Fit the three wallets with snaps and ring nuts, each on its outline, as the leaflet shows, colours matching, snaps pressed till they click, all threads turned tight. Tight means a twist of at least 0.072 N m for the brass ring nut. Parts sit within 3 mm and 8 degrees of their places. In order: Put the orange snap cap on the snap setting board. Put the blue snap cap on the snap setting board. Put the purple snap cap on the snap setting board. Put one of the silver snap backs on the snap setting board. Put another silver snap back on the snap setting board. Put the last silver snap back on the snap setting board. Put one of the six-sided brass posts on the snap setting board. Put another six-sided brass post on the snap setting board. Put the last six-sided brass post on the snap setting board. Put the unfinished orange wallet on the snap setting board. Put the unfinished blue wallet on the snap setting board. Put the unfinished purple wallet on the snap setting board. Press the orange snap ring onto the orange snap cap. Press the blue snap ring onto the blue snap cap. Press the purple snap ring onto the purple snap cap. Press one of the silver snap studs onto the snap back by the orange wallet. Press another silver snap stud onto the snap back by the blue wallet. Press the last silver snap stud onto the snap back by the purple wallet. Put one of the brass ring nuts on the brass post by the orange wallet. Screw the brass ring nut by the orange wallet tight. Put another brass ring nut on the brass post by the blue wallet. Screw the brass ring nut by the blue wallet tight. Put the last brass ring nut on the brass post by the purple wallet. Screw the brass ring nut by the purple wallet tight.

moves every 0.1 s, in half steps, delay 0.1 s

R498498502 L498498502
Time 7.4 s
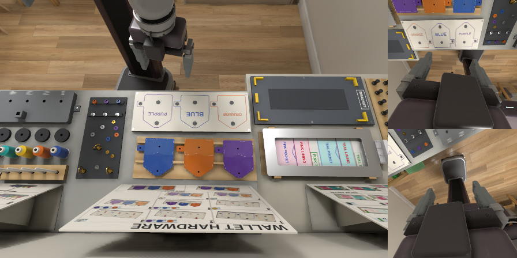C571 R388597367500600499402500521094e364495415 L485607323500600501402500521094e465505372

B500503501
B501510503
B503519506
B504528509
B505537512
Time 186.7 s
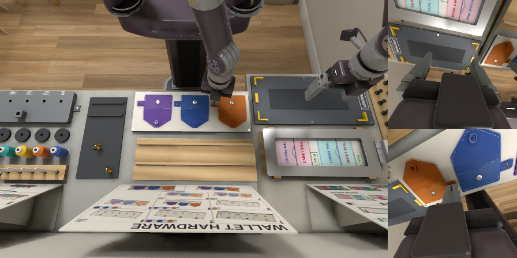C571 R520665330501600500412501548003e489551359 L595634319499600501400499501094e565533363

R498500502500606500500
R498500502500606500500
R498500502498604500500
R498500502498604500500
R498500502500606498500
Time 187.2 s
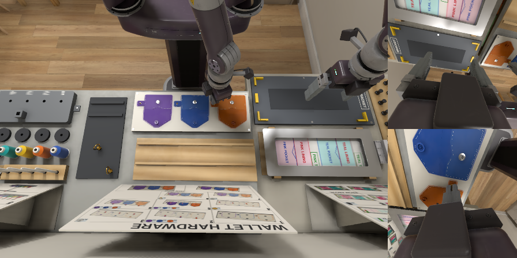C571 R520665330501600499492501600003e489551359 L595634319499600501400499501094e565533363

R498500502500606498500
R498500502500598500500
R500500502500560500500
R498500502500522500500
hold
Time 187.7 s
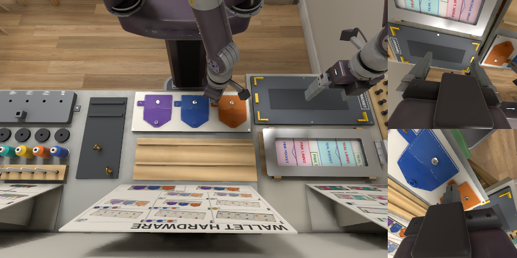C571 R520665331501600500547500588003e489551359 L595634319499600501400499501094e565533363

hold
R498500502498500500529
hold
R498500502500498500500
hold
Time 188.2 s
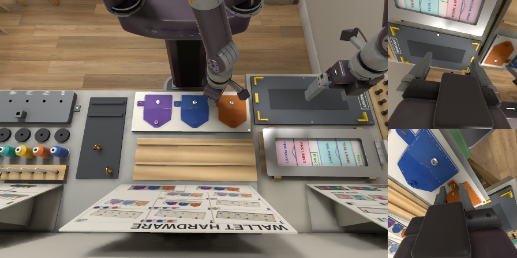C571 R520665331501600499547500588032e489551359 L595634319499600501400499501094e565533363

R500498502500492500500
R500498502500454500500
R498498502500414500500
R498496500498394500500
R498496500498390500500
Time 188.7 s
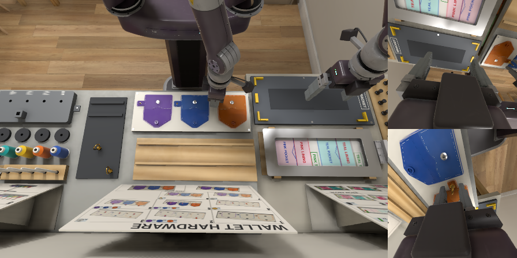C571 R520665330501600499495501600032e489551359 L595634319499600501400499501094e565533363

R498498502500390500500
R498498502500392500500
R498498502500392500500
R498498502500390500500
R500498502500390500500
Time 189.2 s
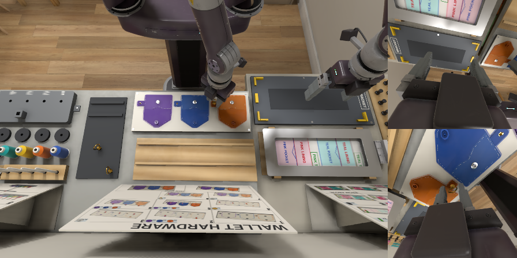C571 R520664330501600499408501538032e489551359 L595634319499600501400499501094e565533363

R500498502500390500500
R498498502500390500500
R498498502498392500500
R498498502498392500500
R498498502500390500500
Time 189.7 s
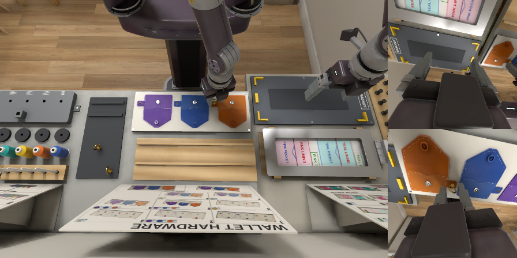C571 R520664330501600499420500440032e489551359 L595634319499600501400499501094e565533363

R498498502500390500500
R500500502500392500500
R500500502498392500500
R498498500498390500500
R498498502498390500500
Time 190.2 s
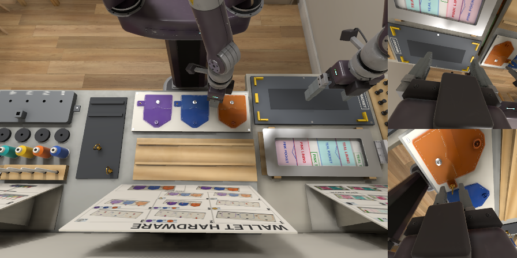C571 R520664330501600499510499400032e489551359 L595634319499600501400499501094e565533363

R498498502500390500500
R498498502500390502500
R498498502498392500500
R498498502498392500500
R498498502500390500500
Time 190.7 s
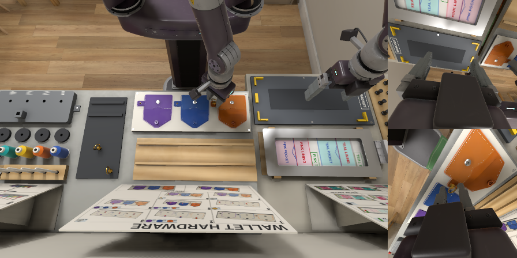C571 R520665330501600499585499448032e489551359 L595634319499600501400499501094e565533363

R500498502500390500500
R500498500500390500500
R498498502498392500500
R498498502498400500500
R498498502500436500500
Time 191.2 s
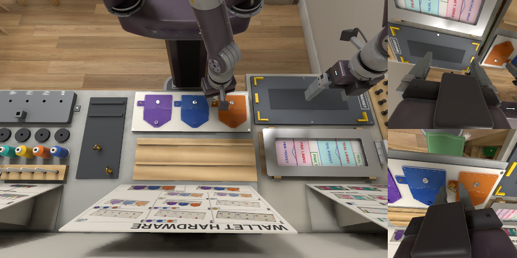C571 R520664330501600499587500549032e489551359 L595634319499600501400499501094e565533363

hold
hold
R498498502500500498468
hold
hold
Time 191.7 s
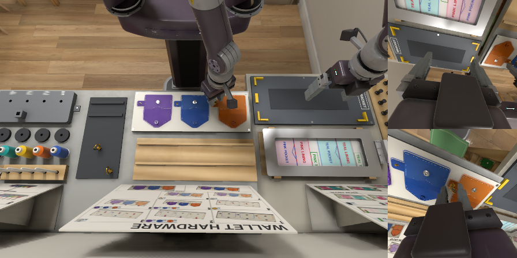C571 R520664330501600499585499553002e489551359 L595634319499600501400499501094e565533363

hold
hold
hold
R498500502500546500500
R498500500500592500500
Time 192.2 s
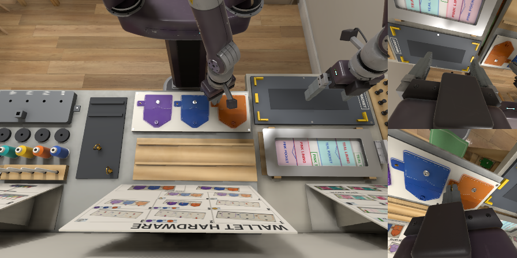C571 R520664330501600499591499541003e489551359 L595634319499600501400499501094e565533363

R498502502500608500500
R498502502500610500500
R498502502500610500500
R498502502500610500500
R498502502500608500500
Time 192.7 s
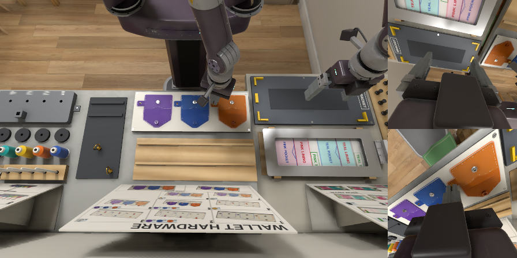C571 R520664330501600499582499443003e489551359 L595634319499600501400499501094e565533363

R498502502500610500500
R498502502500610500500
R498502502500608500500
R498502502500610498500
R498502502500610498500e505498494 Le500502500
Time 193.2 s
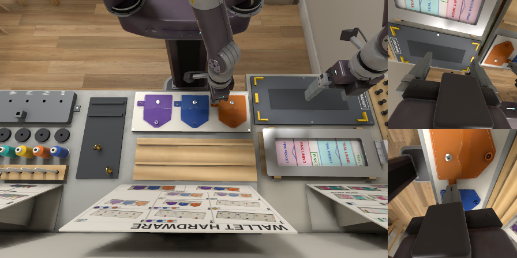C571 R520664330501600499494499400003e489551359 L595634319499600501400499501094e565533363

R498502502500610500500
R500502502500610500500
R500502502500610500500
R500502502500608498500
R500502502500608498500
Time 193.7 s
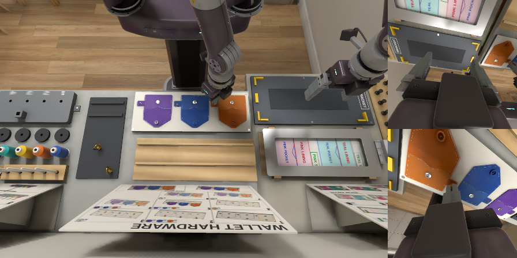C571 R520665331500600499411500454003e490551359 L595634319499600501400499501094e565533363

R500502502500610498500
R500502502500610498500
R500502502500610500500
R498502502500610500500
R498502502498610500500
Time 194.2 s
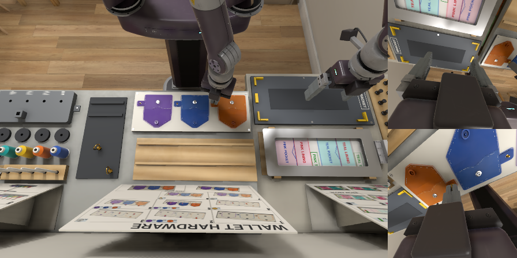C571 R520665331501600500415501553003e490551359 L595634319499600501400499501094e565533363

R498502502498608498500
R498502500500608498500
R498502500500610500500
R498502500500610500500
R498502502500610500500
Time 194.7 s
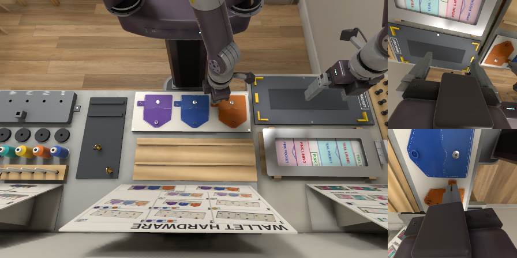C571 R521665330501600500511500599003e490551358 L595634319499600501400499501094e565533363

R498502502500602500500
R498502502500564500500
hold
hold
hold
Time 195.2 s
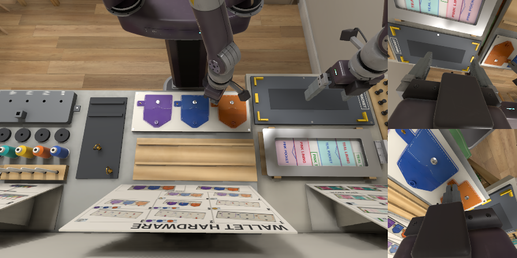C571 R520665330501600500549500587003e490551358 L595634319499600501400499501094e565533363

R498498502500500500500
hold
hold
hold
R498500502500500500529
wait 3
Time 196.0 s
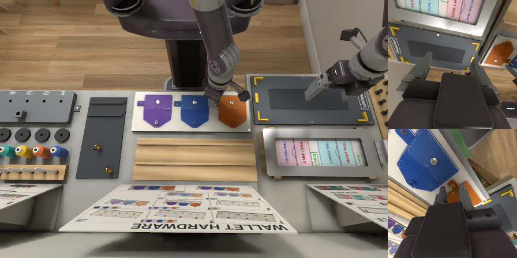C571 R520665330501600500549500587032e490551358 L595634319499600501400499501094e565533363

R498498502498482500500
R500498502498440500500
R500498504500406500500
R498498504500392500500
R498498502500390500500
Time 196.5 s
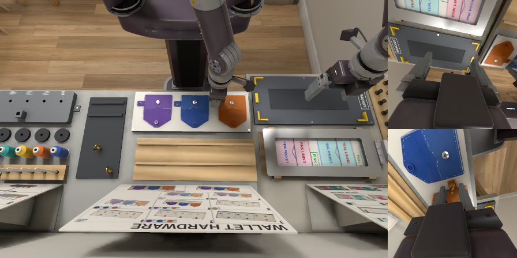C571 R521665331501600499490501600032e490551359 L595634319499600501400499501094e565533363

R498498502500390500500
R498498502500390500500
R498498502500390500500
R498498502500392500500
R498498502500392500500
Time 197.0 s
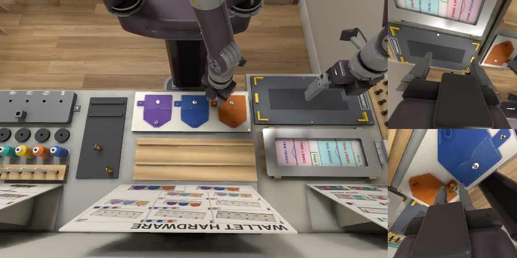C571 R521665330501600499410501543032e490551359 L595634319499600501400499501094e565533363

R496500502500390500500
R496500502500390500500
R498498502500390500500
R498498502500390500500
R498498502500390500500
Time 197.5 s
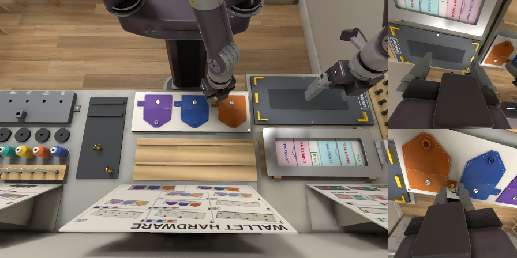C571 R520665330501600499423500436032e490551359 L595634319499600501400499501094e565533363

R498498502500392500500
R498498502500392500500
R498500502498390500500
R498500502498390500500
R498498502500390500500
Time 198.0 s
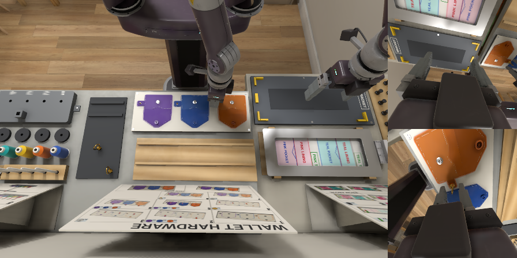C571 R520665330501600499515499401032e490551359 L595634319499600501400499501094e565533363

R498498502500392502500
R498498500498392500500
R500498500498392500500
R498498502500390500500
R498498502500390500500
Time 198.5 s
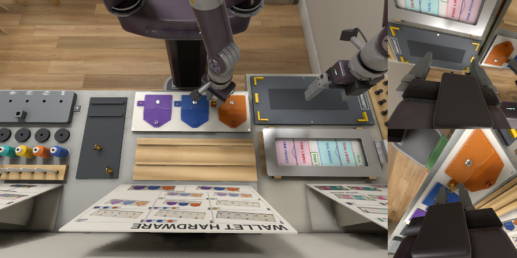C571 R520665330501600500592499461032e490551359 L595634319499600501400499501094e565533363

R500498502500390500500
R500498502498390500500
R498500502498390500500
R498498502500408500500
R498498502500450500500
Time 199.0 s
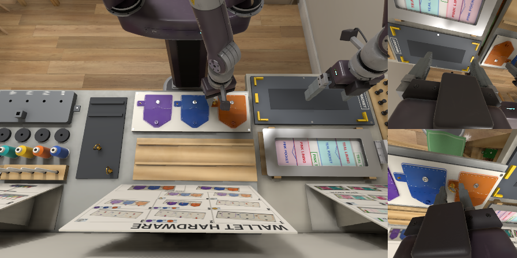C571 R520665330501600499589500546032e490551359 L595634319499600501400499501094e565533363

hold
hold
R498498504500500500468
hold
hold
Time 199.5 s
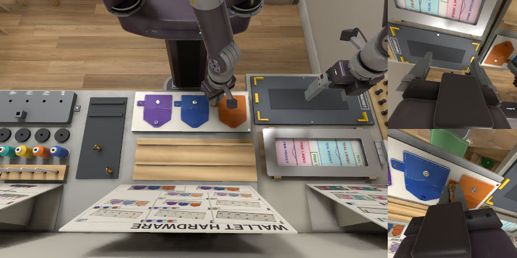C571 R520664330501600499585500552002e490551359 L595634319499600501400499501094e565533363

hold
hold
hold
R498500500500546500500
R498500500500592498500
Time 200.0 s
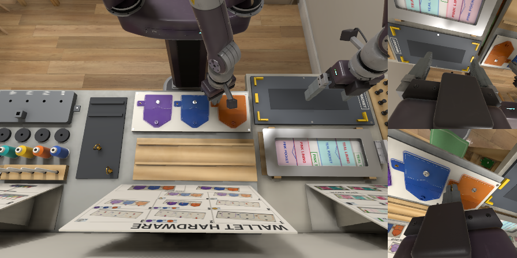C571 R520665330501600499591500540003e490551359 L595634319499600501400499501094e565533363

R498502500500608498500
R498502502500608500500
R498502502500610500500
R498502502500610500500
R498502502500608500500
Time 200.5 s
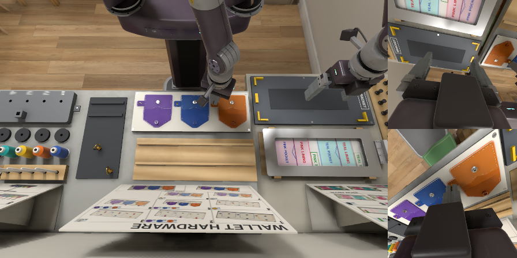C571 R520665330501600499582499443003e489551359 L595634319499600501400499501094e565533363

R498502502500608500500
R498502502500608500500
R498502502500610500500
R498502502500610500500
R498502502500608498500
